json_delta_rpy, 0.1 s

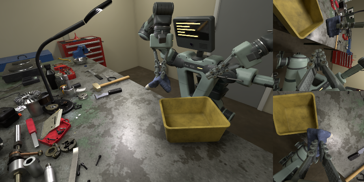R 533 100 1077, 15 9 -98, 53 -85 0, 7. L 366 232 1061, 41 -65 -64, 34 -54 77, 0. Camera 928 491 1316, -49 -72 -49, -80 60 -8

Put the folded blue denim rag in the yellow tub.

{"right": {"position": {"x": 0.7, "y": 20.4, "z": -0.4}, "rotation": {"roll": 1.0, "pitch": -1.5, "yaw": 2.9}, "grip": 0.04}, "left": {"position": {"x": -5.4, "y": 16.1, "z": 3.9}}}
